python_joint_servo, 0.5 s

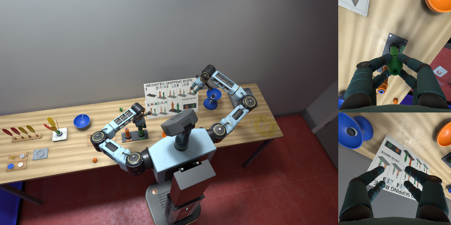R joints 99 75 -86 105 -87 86 97, 492 -346 322, 24 10 -97, -39 92 0, 42, tips 19 -29 131, 19 29 131, -19 29 131, -19 -29 131. L joints 72 36 -85 103 -106 87 -104, 444 104 143, 0 0 -100, -99 -16 0, 9, tips 19 13 130, 19 -13 130, -19 -13 130, -19 13 130. Torso joints 767. Base. Camera -336 275 1541, 49 -25 -84, -39 -92 4
right.servo_j([1.725, 1.315, -1.500, 1.839, -1.514, 1.509, 1.701])
right.gripper.move(0.042)
right.move_thumb(0.019, -0.029, 0.131)
right.move_index(0.019, 0.029, 0.131)
right.move_middle(-0.019, 0.029, 0.131)
right.move_ring(-0.019, -0.029, 0.131)
left.servo_j([1.253, 0.629, -1.483, 1.806, -1.848, 1.527, -1.814])
left.gripper.move(0.009)
left.move_thumb(0.019, 0.013, 0.130)
left.move_index(0.019, -0.013, 0.130)
left.move_middle(-0.019, -0.013, 0.130)
left.move_ring(-0.019, 0.013, 0.130)
torso.move(0.767)
base.move(0.000, 0.000, 0.000)

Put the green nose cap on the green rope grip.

left.servo_j([1.307, 0.636, -1.548, 1.810, -1.815, 1.481, -2.773])
left.move_index(0.019, -0.012, 0.130)
left.move_middle(-0.019, -0.012, 0.130)
